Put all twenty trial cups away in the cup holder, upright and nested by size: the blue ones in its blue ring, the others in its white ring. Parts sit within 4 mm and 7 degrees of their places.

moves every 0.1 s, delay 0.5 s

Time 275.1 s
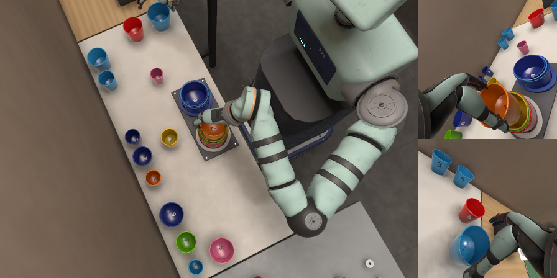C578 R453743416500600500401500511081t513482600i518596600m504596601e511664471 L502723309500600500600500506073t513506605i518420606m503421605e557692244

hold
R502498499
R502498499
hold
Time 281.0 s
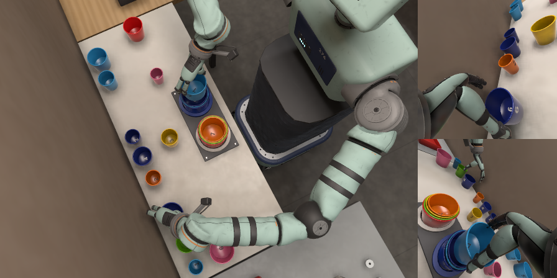C578 R487723340500600500431500428073t512493604i518579605m504579605e481654424 L470743244500600500596500473080t513514601i518408602m503407603e564707243

R501527501t501504501i500497500m500498500 L501500501
R501519501t501509502i500494501m500497500 Li500506501m500506501
R501512501t501511503i500493501m500496500 Lt500494501m500506501
R501505501t500507502i500495501m500498500 Lt499492501m500505500
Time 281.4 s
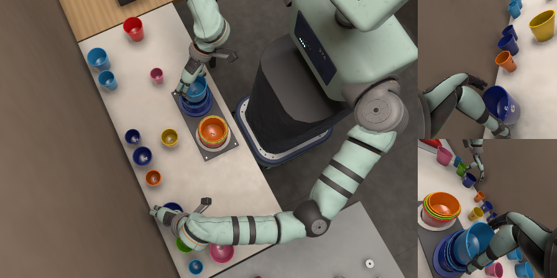C578 R487728339501600502432502427077t512491604i518581605m503581605e479658421 L470748245500600500596500473080t513511603i518412604m503411605e564710244

Rt500504501i500497501 Li500503500m500504500
Rt500503500m500499500 L501499501t500495500i500503500m500505500
Lt500501500i500503500m500500499
Rt500502501i500497500 L501498501i500501500m500499500
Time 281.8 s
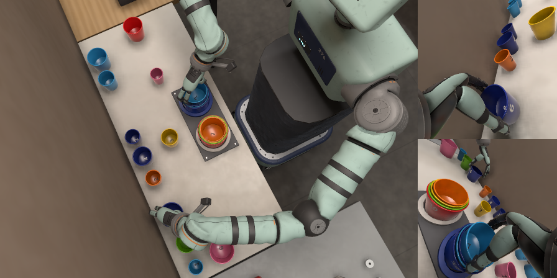C578 R487739339501600502432502427075t512493604i518580605m503580605e477663419 L470749245500600500596500473079t513508604i518415605m504417605e565710244

R501498501t500501501i500499500m500499500 L501490503t500495501m500501500
R501495501t500500501i500501500m500501500 L502479506t500489501i500502500m500503500
R501486501t501500500i500502500 L504475519t500487501i499506501m500505500
R500476501t500499500i500502500m500502500 L507476536500499500500
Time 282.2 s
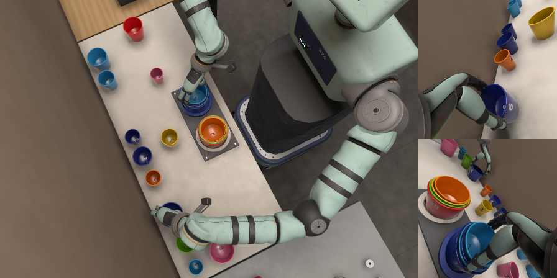C578 R487740339500600501432501427075t512493604i518580606m503580605e477665418 L470749245500600500596500473068t513502604i518420606m503422605e565710244

R491471505500506501500t500498499i500502500m500503500 L509478546500498500500i500507501
R477471511500514501500t500493497i500509498m500511499 L510480549500498500500m500505500
R465478516500518500500t500493497i500510497m500512498 L509481550500498500500
R457488519500519500500t500496498i500508497 L509481550501498500500
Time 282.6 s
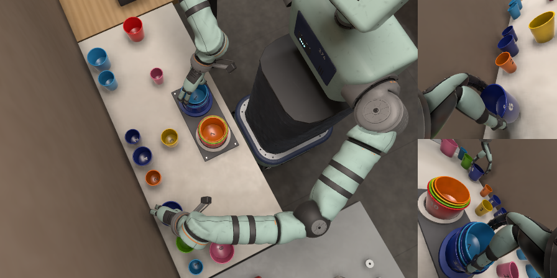C578 R487740339500600501432501427076t512491604i518581605m503580605e477664419 L470745246500600500596500473068t513501605i518421606m503421605e565708243

R452494521500519500500t500499499 L509481550501498500500
R451498521500519501500 L509481549
R452501521500519501500 L509481549501499499500
R453504521500518501500 L509481549501498500500
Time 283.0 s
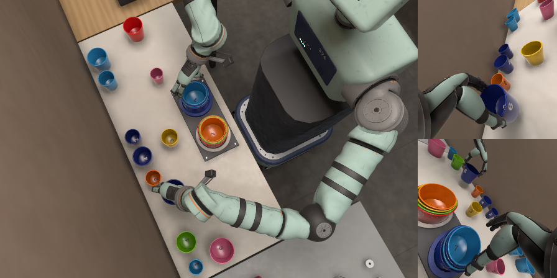C578 R482729341500600501425501434081t513489603i518585605m503585605e480657423 L474736264500600499597500476065t513500605i518422606m503422605e566705241

R453506521500518501500t501500500e498505497 L509483550500498500500e477492516
R452506521500519501500 L510486550
R452506520500519502500 L510491551501498500500
R453507520501519502500t499499500 L510496551501498500500
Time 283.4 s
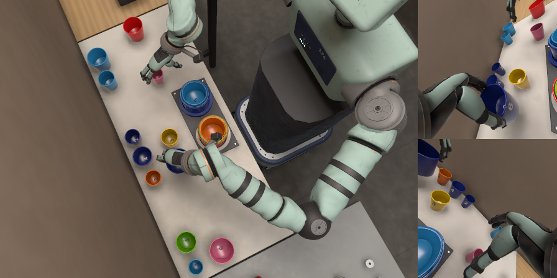C578 R461726349501600501409501459081t513485601i518593602m503594603e482657430 L477728285499600499598500479065t513500605i518422606m503422605e562702243

R453507520501519501500t499500500 L510499551500498500500
R453508520500518501500 L510501550
R455512519500518502500 L509502543500499500500
R459518518500519502500 L508502534501498500500
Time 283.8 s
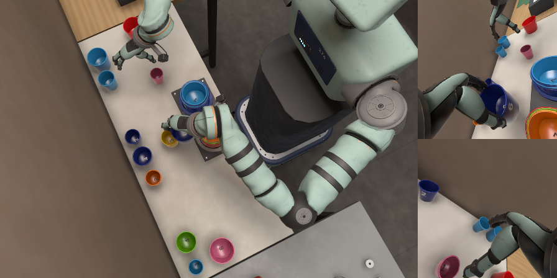C578 R440728359502600500401502486081t514486601i518593602m503594603e481659431 L481721307500600499598500481065t513500605i518422606m503422605e552697249

R468521514501519502500 L505501521
R479522509501518502500 L503499507
R490516503500513502500
R498506500
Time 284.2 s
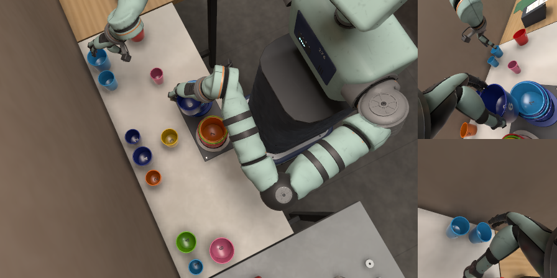C578 R416733369502600500402502518081t513486601i518593602m503594603e477666424 L485722332500600499599500485065t513500605i518422606m503422605e539692264

R501500500501501501500 L502498500
hold
hold
hold
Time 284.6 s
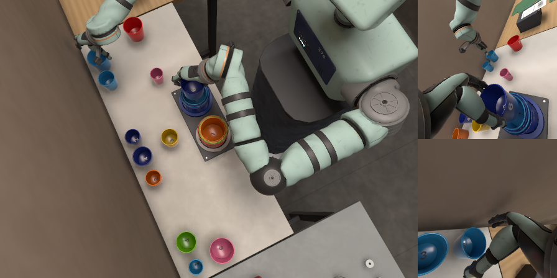C578 R403741374501600500409501542081t513486601i518593602m503594603e475673416 L487722340500600500599500487065t513500605i518422606m503422605e536692268

hold
hold
R503497499 L502498498
hold
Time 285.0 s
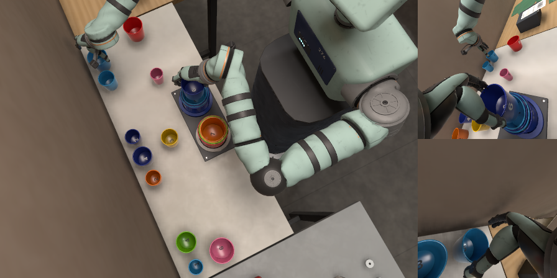C578 R402743375500600500411500546081t513486601i518593602m503594603e475674414 L487722340500600500599500486065t513500605i518422606m503422605e536692268

R502498499 L502499499
hold
hold
R502506500t500503502i500496502m500496502 L501505500t500494500i499504500m500503500
R502513500t500504502i500495502m500495502 L501512501499500501500t500499500i500501500m500501500
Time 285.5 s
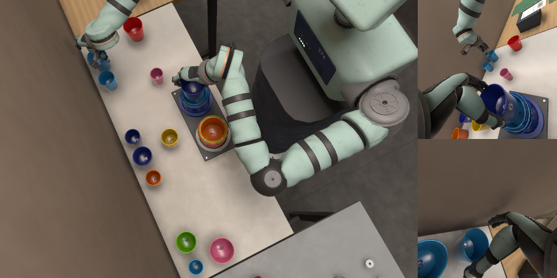C578 R402743374500600500411500546081t513486601i518593602m503594603e475674414 L487722339500600500599500486065t513500605i518422606m503422605e537692267

R502512500t500505502i500495502 L500519500t500499500
R501507500t500505502m500495501 L501524500
R501502500m500494500 L502525500i500501500m500501500e505524501
Ri500497501 L502522500
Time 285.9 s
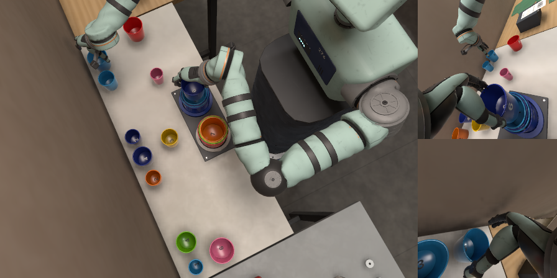C578 R402744374500600500411500546081t513486601i518593602m503594603e475674414 L487723339500600500599500486065t513500605i518422606m503422605e537692267

Rt500502501i500492501m500495500 L502516499
Rt500504500m500495500 L502509500
Rt500505500i500494500m500495500 L501503500t500497501
Rt500504500i500496500m500495500 Lt500496501i500502501
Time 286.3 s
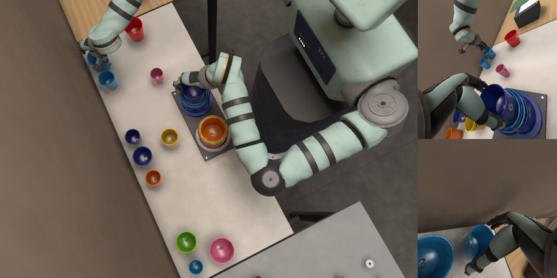C578 R402749374500600500411500546081t513491604i518588604m503587605e474678413 L486733340499600499599501486067t513502604i518421606m503422605e537698268

Rt500503500i500495500m500495500
Rt500503499i500495500m500495500 Lt500495501m500502500
Rt500504500i500495500m500495500 Lt500497501i500501500
Rt500505500i500495500m500495500 Lt500493501i499503500m500503500
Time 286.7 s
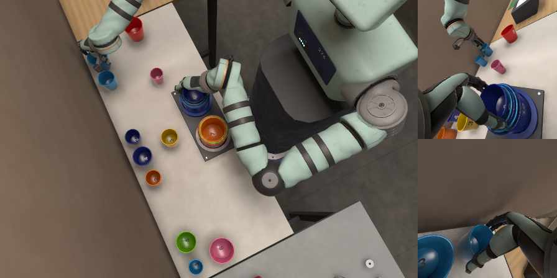C578 R402749374500600500411500546074t513493604i518580605m503581605e474678413 L487739340499600499599501486068t513502604i518421606m503422605e539704268

Rt500499500i500501500m500495500 Li500504500
Rt500505501i500498500m500499500 L502498500t500497500i500501500m500501500
R502496499t500510501i500495500m500499500 Lt500501500i500499500m500499500
R503487499t500515501i499492500m500498500 Lt500502500i500498501m500498500
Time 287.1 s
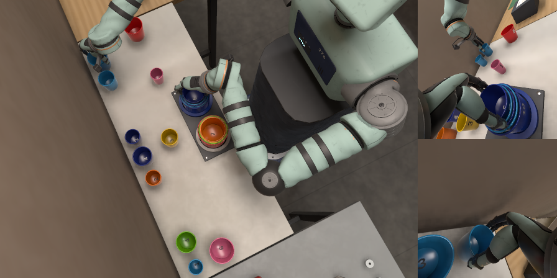C578 R402749374500600500411500546063t513499604i518574605m504574605e474678413 L486739340499600499599501486068t512502605i518421606m503422605e539704268

R504475499t500513501 Lt500503500i500498500m500498500
R509462497500493500500m500496499 L502497499t500503500i500498500m500497500
R516454494500485500500t500511500i500492500 Lt500505499i500496499m500493500
R528460490500482500500 L502496500t500507498i500490497m500490499
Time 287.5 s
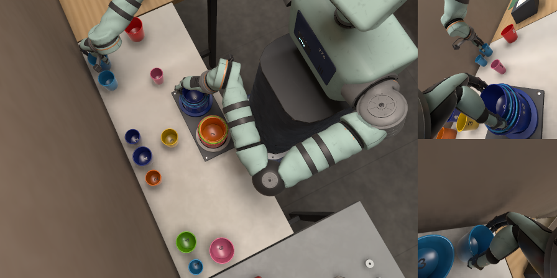C578 R402749374500600500411500546062t513499605i518574605m504573605e474678413 L487739340499600499599501486068t512501605i518421606m503421605e539704268

R539471485500481500500 L501494500i500491497
R546481481500481499500 L501486500
R549487479500481499500 L502476498i500498499
R551490479500481499500 L504472487500497500500
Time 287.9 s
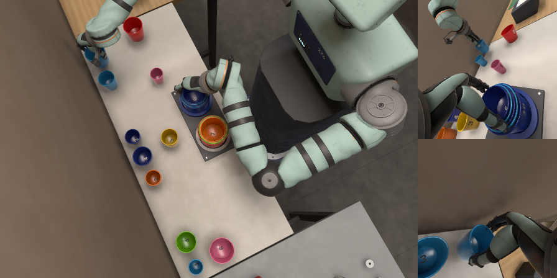C578 R406735373500600500407500536059t513501605i518573605m503573605e476668419 L487739339499600499599501486075t512506605i518419607m503417606e539704268

R551491480500481499500 L506472473500494500500
R551490479500481499500 L508479461501493500500
R551490478500481499500 L510488452500493500500
R551491479500481498500 L511495449500493500500
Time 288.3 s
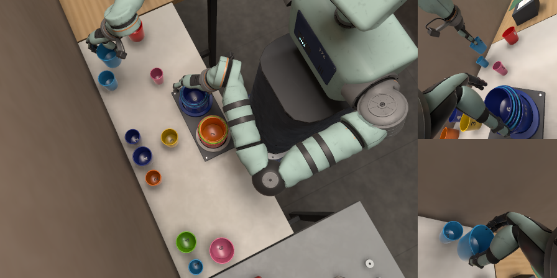C578 R424726365499600500400499508059t513501605i518573605m503573605e480660428 L487733339499600499599501486080t512511603i518410604m503409604e538700268

R551491479500481498500 L510498448500493499500
R551491479500481499500 L510499449499493499500
R552492479500481499500 L510500449500492500500e535503474
R551497480500481499500 L511501449500492500500e536504476
